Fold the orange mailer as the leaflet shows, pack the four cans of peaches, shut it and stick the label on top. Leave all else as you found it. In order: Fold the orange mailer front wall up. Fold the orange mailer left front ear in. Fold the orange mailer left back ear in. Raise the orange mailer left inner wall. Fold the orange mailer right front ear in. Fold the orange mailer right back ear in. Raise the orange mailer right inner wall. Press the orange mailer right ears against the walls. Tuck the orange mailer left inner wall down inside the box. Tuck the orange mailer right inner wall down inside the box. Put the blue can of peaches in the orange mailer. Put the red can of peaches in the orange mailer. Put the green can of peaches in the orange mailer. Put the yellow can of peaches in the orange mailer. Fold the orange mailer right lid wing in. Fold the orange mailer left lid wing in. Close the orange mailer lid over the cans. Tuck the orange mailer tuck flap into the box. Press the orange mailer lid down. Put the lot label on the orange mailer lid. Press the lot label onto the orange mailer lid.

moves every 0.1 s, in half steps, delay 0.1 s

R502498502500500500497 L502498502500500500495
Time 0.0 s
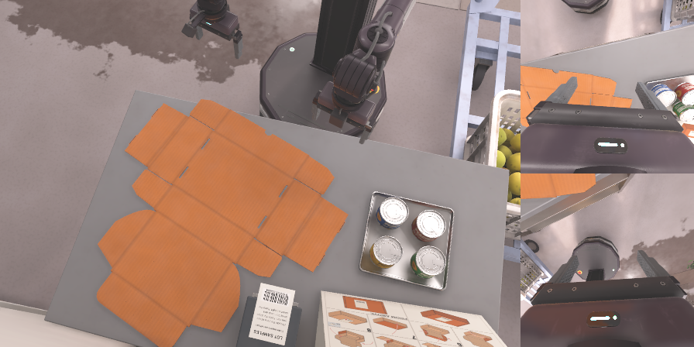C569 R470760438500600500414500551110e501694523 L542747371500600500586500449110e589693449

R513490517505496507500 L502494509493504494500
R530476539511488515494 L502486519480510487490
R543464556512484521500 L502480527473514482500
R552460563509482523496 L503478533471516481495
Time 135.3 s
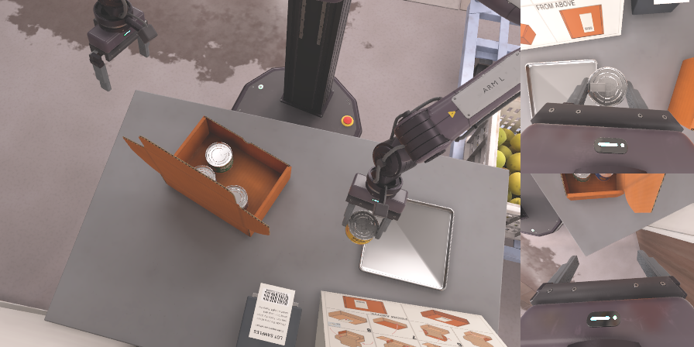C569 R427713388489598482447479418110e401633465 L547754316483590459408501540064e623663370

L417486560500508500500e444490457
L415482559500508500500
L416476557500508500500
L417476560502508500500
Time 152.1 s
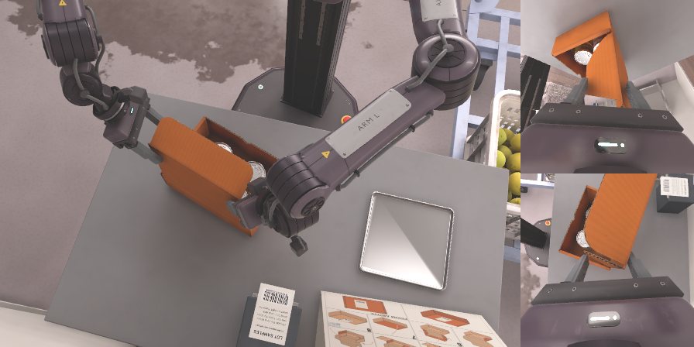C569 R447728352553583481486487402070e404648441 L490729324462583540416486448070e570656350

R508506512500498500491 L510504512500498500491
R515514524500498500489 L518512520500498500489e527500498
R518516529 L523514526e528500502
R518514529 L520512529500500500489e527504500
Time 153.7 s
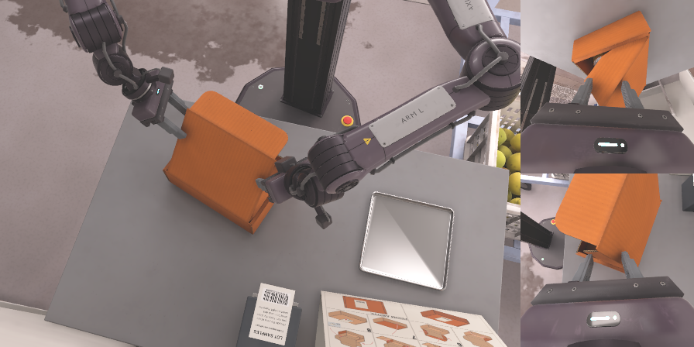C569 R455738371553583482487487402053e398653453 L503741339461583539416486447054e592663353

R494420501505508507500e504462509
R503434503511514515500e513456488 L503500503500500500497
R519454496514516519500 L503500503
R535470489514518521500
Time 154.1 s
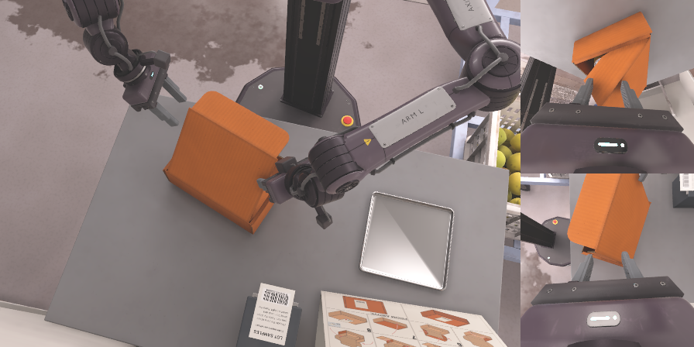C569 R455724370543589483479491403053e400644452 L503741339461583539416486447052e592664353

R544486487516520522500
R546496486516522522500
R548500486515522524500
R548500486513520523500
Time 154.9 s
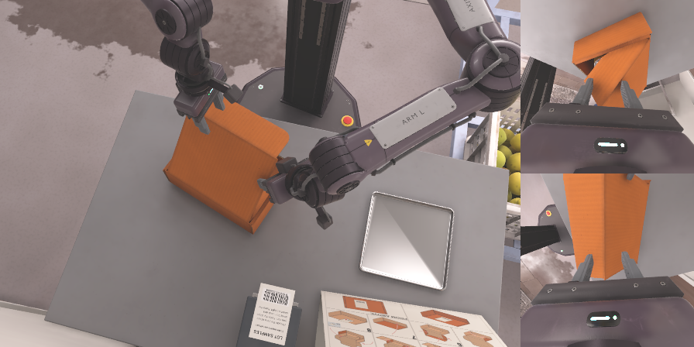C569 R475722363506600497450500413053e425633421 L504742339461583539416486447052e592663353

R528500496508512512500
R508498500
R497498503500500500500
hold
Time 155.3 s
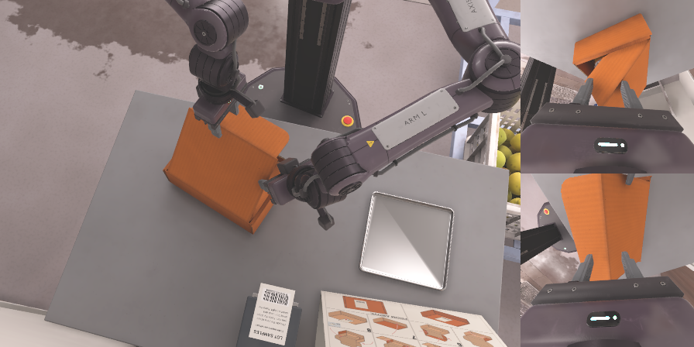C569 R479722362500600501445501416053e432631416 L504742339461583539416486447052e592663353

R499502504
R503514505
R505526505
R503532507
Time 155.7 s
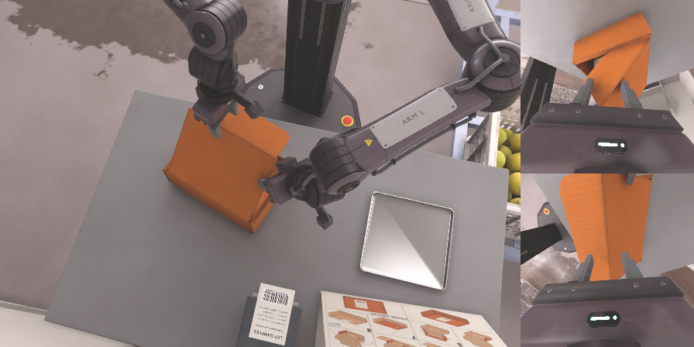C569 R479725363500600501446501416053e432632415 L504742339461583539416486447052e592663353

R502532509500500500489
R502526509
R503520507498500500494
R500518502
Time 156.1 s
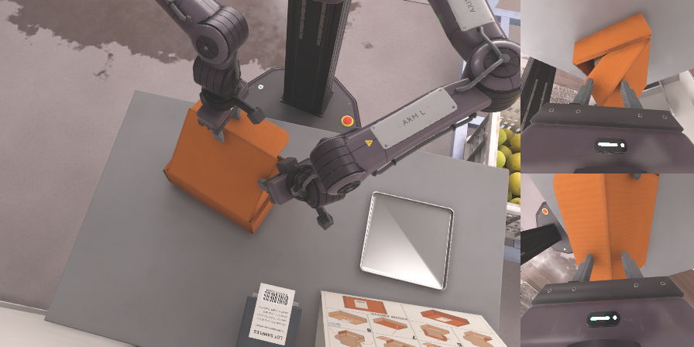C569 R480732364500600500446500416052e431636414 L504742339461583539416486447051e592663353

R495518495
R490518488498500502500
R488518487495500505493
R490512490485500511500
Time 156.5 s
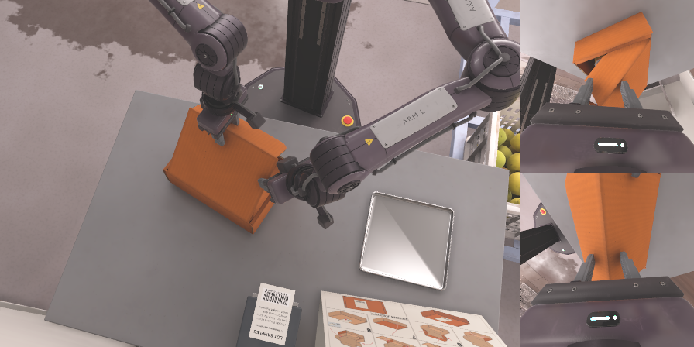C569 R479735362499600499446499416047e432638413 L504742339461583539416486447051e592663353

R492506492477500513500e506490501 L502496498500500500505
R495502497481500510500 L511478486
R498502500 L522462472500500500509
R501510506492500507500 L527454463
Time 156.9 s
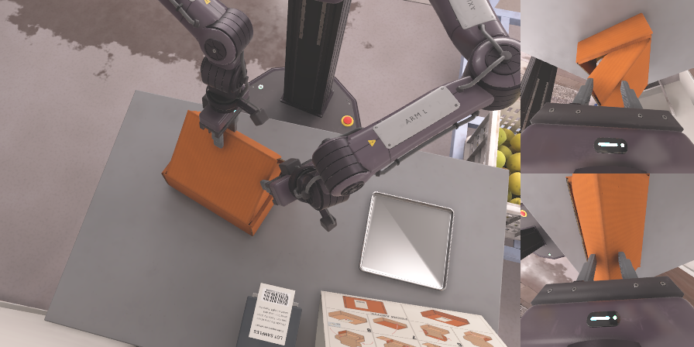C569 R478736361493599488446486417041e433636413 L507737336461583539416486447051e592661353

R504518511486500509500 L524456464
R505522513483500511500 L514472481
R506522511483500511500
R506522511483500511500
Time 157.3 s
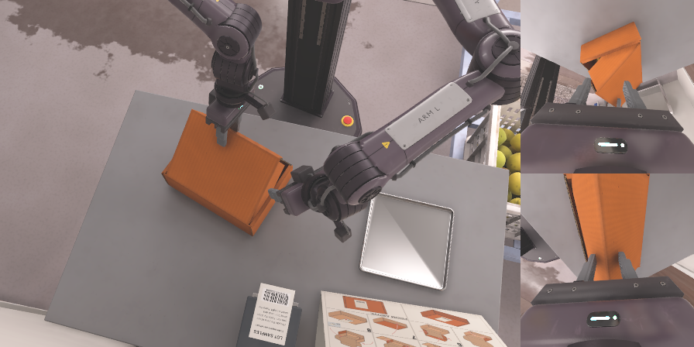C569 R480740363486596478448473419041e434637412 L510732331461583540416486447060e593658353

R506522511483502511500
R504524511483502511500
R504522509483500511500 L500498502
R501514506
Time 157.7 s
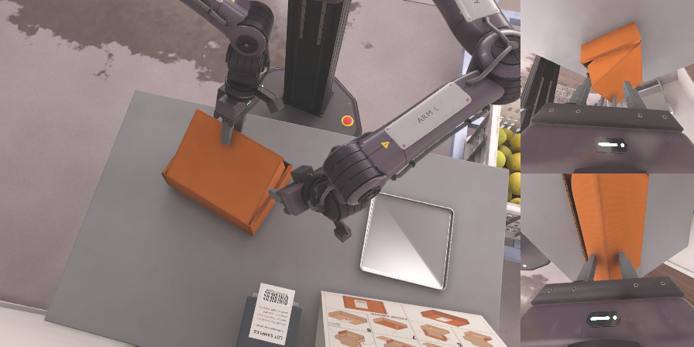C569 R481745365479592466450460423041e439639408 L510732330461583540416486447060e592658353

R500504502495500503500
hold
R498500502500500500500
hold
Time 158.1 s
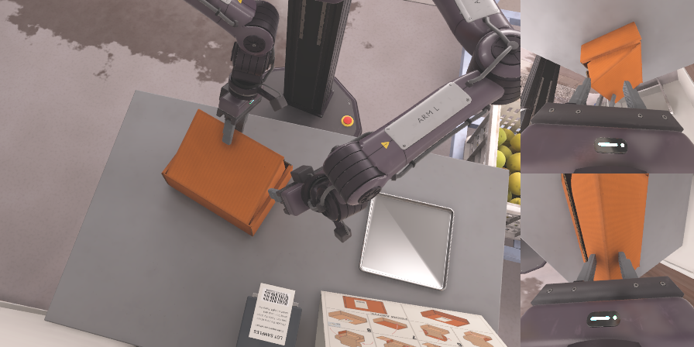C569 R481746365478591465451458424041e440639408 L510732330461583540416486447060e592658353

hold
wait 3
L497498503
hold
hold
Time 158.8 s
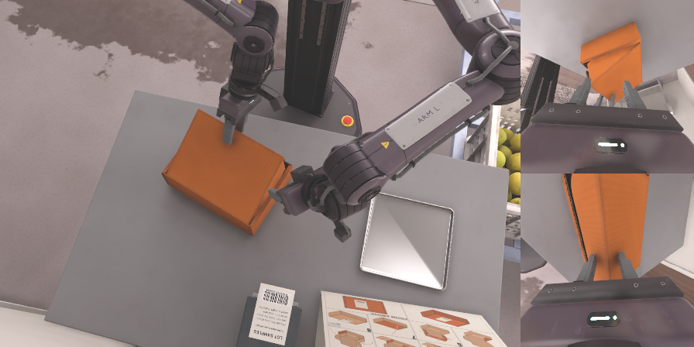C569 R481746365478591465451459424041e440639408 L510732330461583540416486447060e592658353

hold
R496502499488500508496
R494502499479500514492
R494502499476498517494e545502481
R496502499476498515493
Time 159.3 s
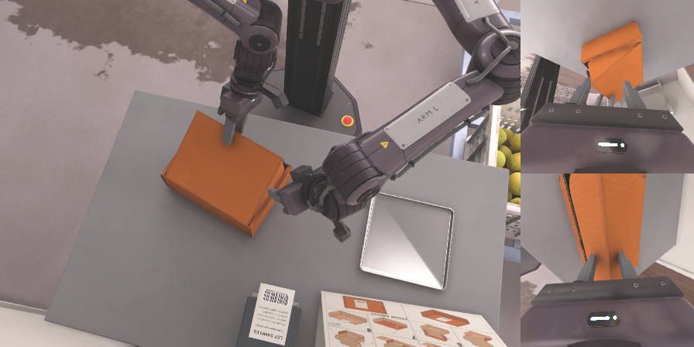C569 R481746365473586456454448428041e446639405 L510732330461583540416486447060e592658353

R495508503481500514504
R501516506486500509500
R500520508488500508500
R501520506490500506500
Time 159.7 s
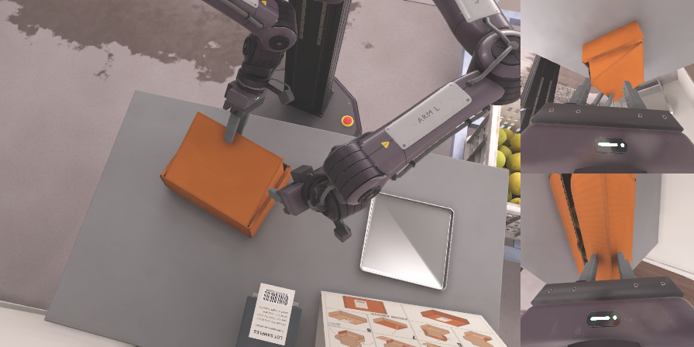C569 R481748366466576445459435436035e455643402 L510731330461583540416486447060e592658353

R501512506
hold
hold
hold
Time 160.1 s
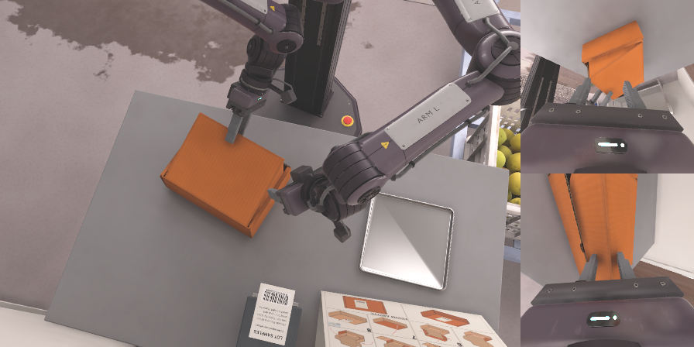C569 R481750366464574443461433437036e457645401 L510732330461583540416486447060e592658353

R498500502
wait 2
R502512511510500494520 L498528498491494504497
R508522520519500488539 L499558494482488508495e539528511
R511524523521500486500 L499562496477482511500e553532518
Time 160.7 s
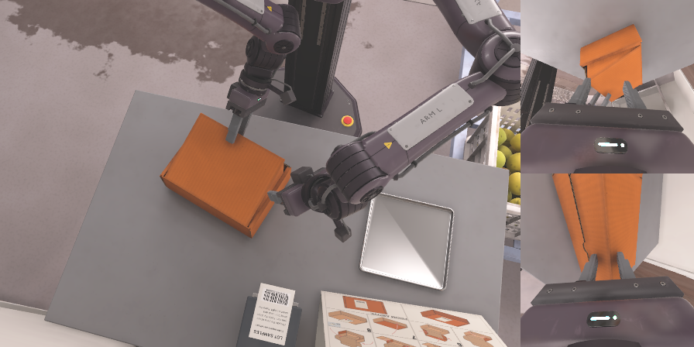C569 R482753368468579448458439433035e453645401 L510738329457584533419480445060e597661354

R513522523521498486500 L497552495472480514500e558532523
R510520519517498489500 L499550496472478516500
R504522509510500492500 L499548496472478516495
R501524504510500494500 L499550494470478516500
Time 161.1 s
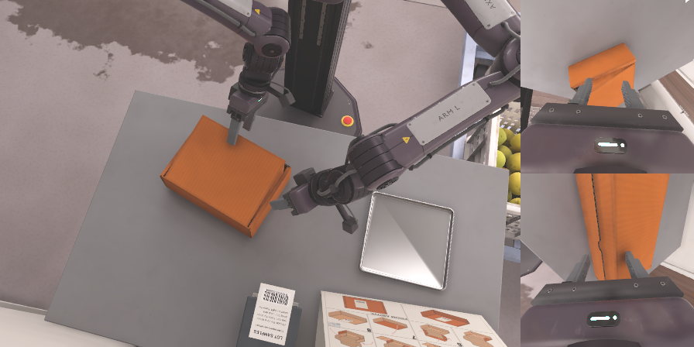C569 R484758371475587458454451426075e448647403 L510750328445583508431460440050e609668360

R501524504510500494500 L501550488470478516497
R501524504e494512499 L504544480472480516500
R499522506503500497500e503510497 L508534471472480516497
R499518504 L514524462470478516500
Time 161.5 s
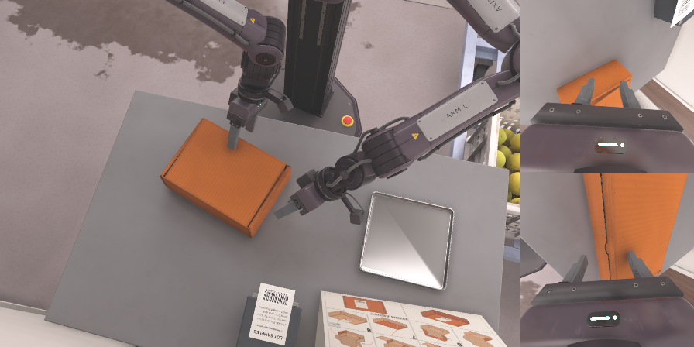C569 R485763372477590462453456424075e447649402 L511759323437575481446440441044e616674366

R499514504 L518516457470478514497
R500510502 L519508453472480514500
R500508502 L519504451470480516500
R500506502 L517500450470478516500
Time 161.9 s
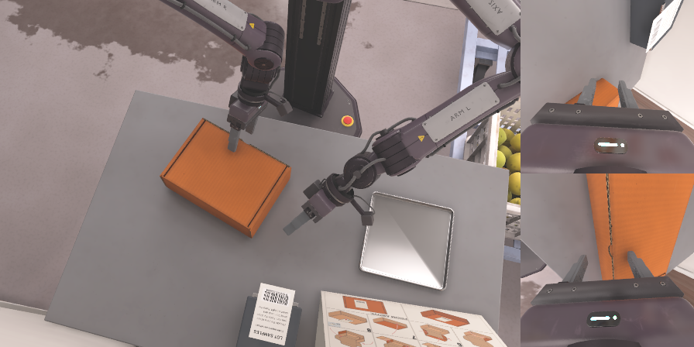C569 R485765372477590463453456423075e447651402 L515762313434561456463423449041e619678369

L513498452472478516495
L506494452472478516500
L501492451470480514497
L497490450470480514500
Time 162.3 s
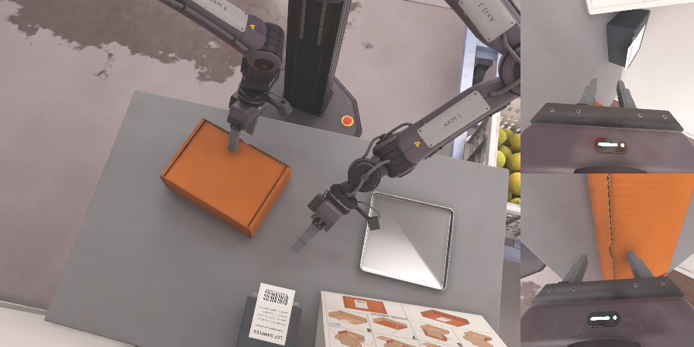C569 R485766372477590463453456423075e447651402 L517761301437542434479410462033e616685369

L496488452472478516497e456542486
L496486452472478516500
L496486454472480514500
L497492475484488509500
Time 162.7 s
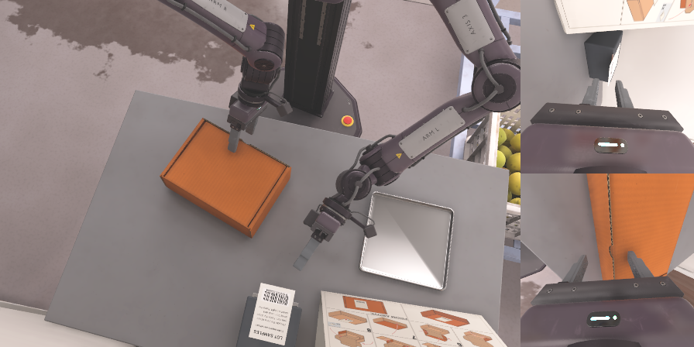C569 R485766372477590463453456424075e447652402 L517759290445519419495402480030e607695367

L499496494493496503500
hold
hold
L490504490
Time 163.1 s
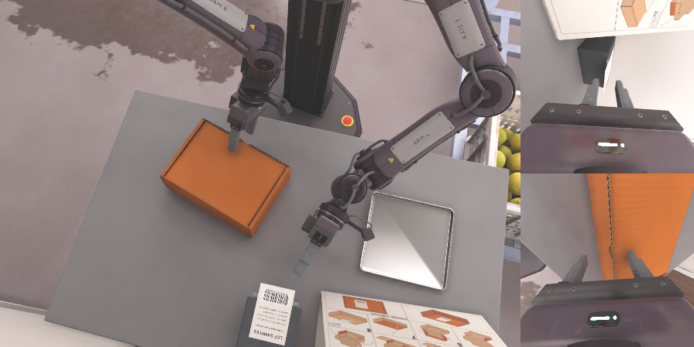C569 R485766372477590463453456423075e447652402 L517759289446516417496402483030e605696367

L480508477
L477508473
L477508473
L478504471
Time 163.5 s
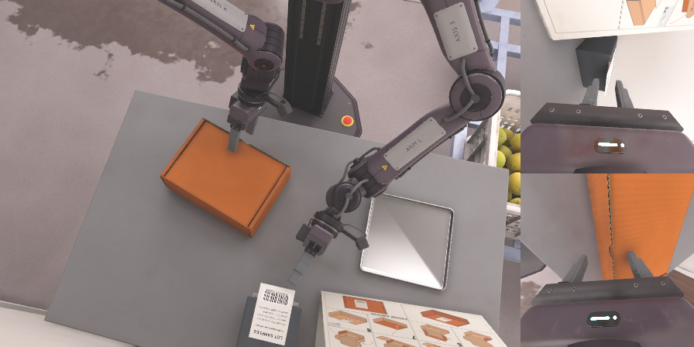C569 R485766372477590463453456424075e447652402 L512761283446516417496401483030e600699365

L479504473
L489500485
L496498499
hold
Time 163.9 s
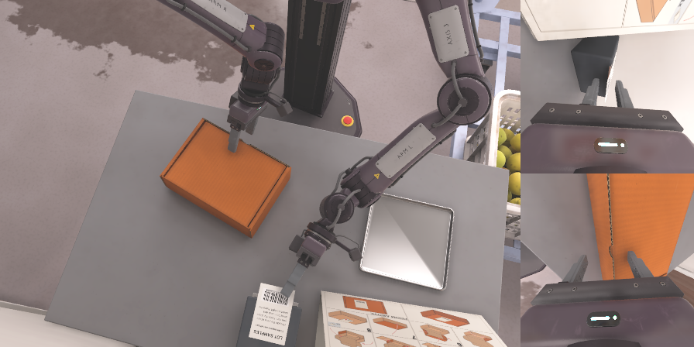C569 R485766372477590463453456424075e447652402 L510762279446516417496402483030e596700364

L500498502500500500470
hold
hold
hold
hold
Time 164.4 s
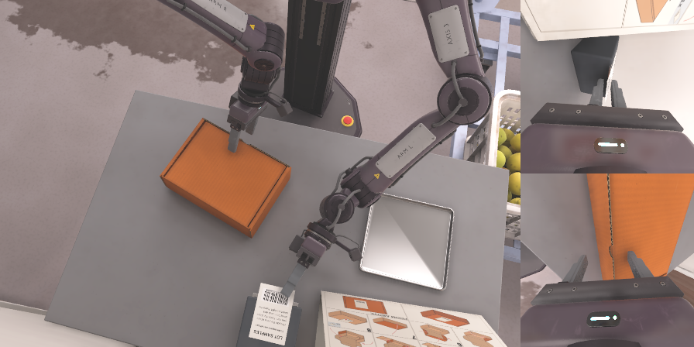C569 R485766372477590463453456423075e447652402 L510762279446516417496401483003e596700364

hold
R498494502500500498485 L501506506
R493460494500498492500 L504494517
R485426484497496487470 L505476532
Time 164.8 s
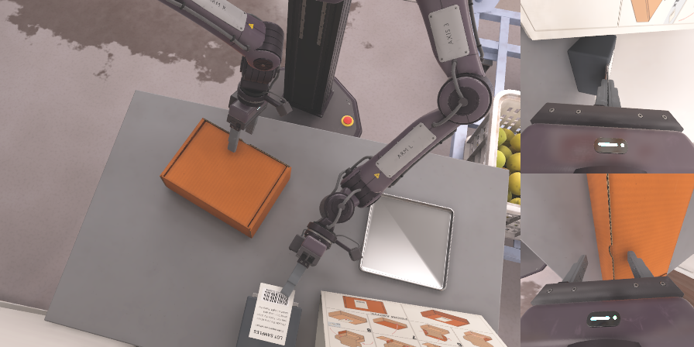C569 R484762371480591463452458423070e444649404 L510760279446516417497401484000e597699364

R471422471495494485500e425442553 L501442543505504497500e542456495
R458436460494492482475e421456561 L491414541505508497500
R446450447496492483500e421474562 L476426554507512497500
R437462441496492483484e427488562 L464450572507512497500
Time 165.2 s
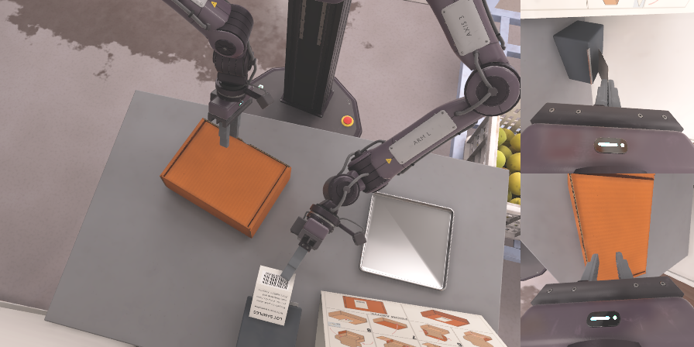C569 R476748362493591459451461422030e427639416 L508746289442520421494402480000e607689364

R431468442496494483500e433500561 L461470584507512497500
R430468448496494483484e433522561 L459482591507512497500
R434464447494494482500 L463486596505512497500
R444466449495494485500 L466488597505510497500
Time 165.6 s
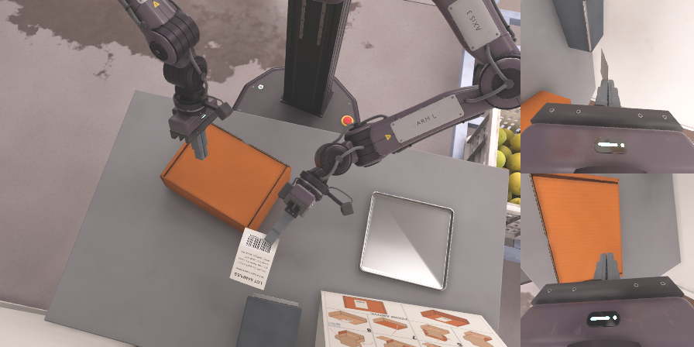C569 R461741349508589456450465421000e413641429 L499742308436525427490404476000e610687365

R468476468496496491500 L474492599507510497500
R490490490 L480492600507512497500
L480494600507512497500
R502498502500500500500 L474496599506512499500e488510497
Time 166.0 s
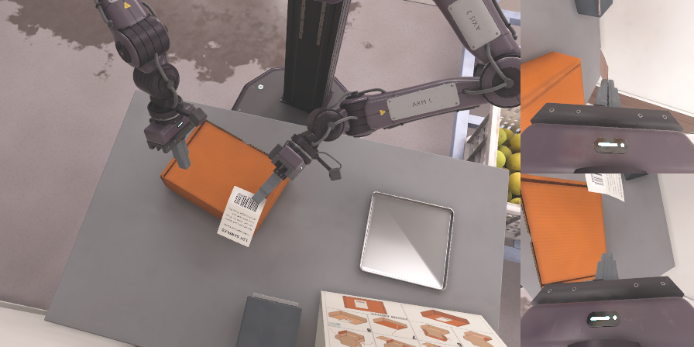C569 R457738344512588455450466420000e411642431 L493740330431531434485405472000e612688367

R501500504 L463500594504512499500e473518492
L454508590505512497500e461530491
L447512591507510497500e451538491
L451510583505508497500e448538493
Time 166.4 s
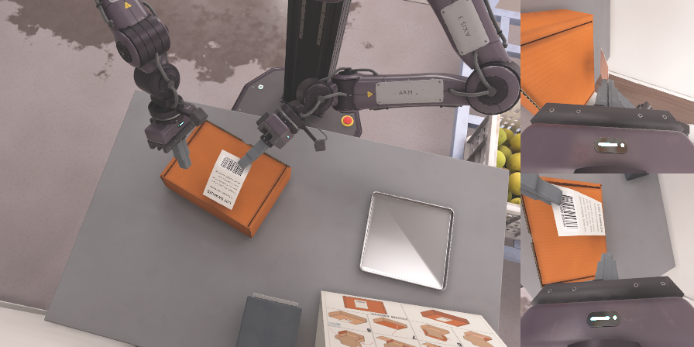C569 R457738344512588455450466420000e411642431 L483742350426534442481407469000e604694365

L472504553502506498500e466522497
L492500519
hold
hold
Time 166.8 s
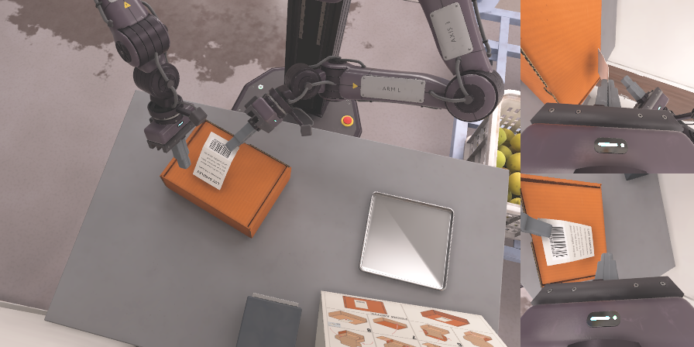C569 R457738344512588455450466420000e411642431 L479742356425536444480407468000e600697365

hold
hold
hold
hold
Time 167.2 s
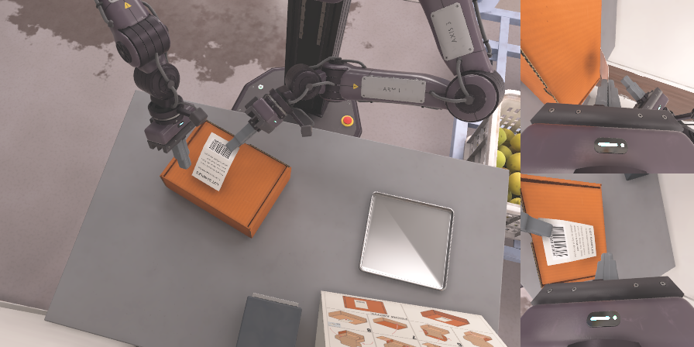C569 R457738344512588455450466420000e411642431 L480742356425536444480407468000e600697365

hold
L504516501500498500500
R504502501 L504534501500496500500
R518520502 L503538505
R534540501500498500500 L504536511
